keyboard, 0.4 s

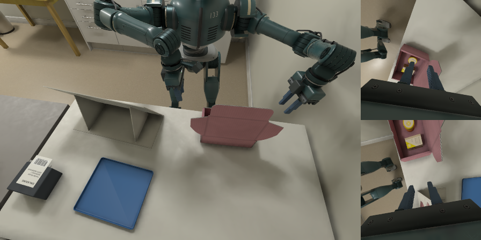R -7 492 445, 16 99 -5, -15 -2 -99, 34. L 388 510 395, -21 98 -5, 10 -3 -99, 34. Base. Camera 738, -1 83 55, 100 1 0

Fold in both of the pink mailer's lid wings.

R> d42 f9 s62 L> a23 r5 s59 e10 l1
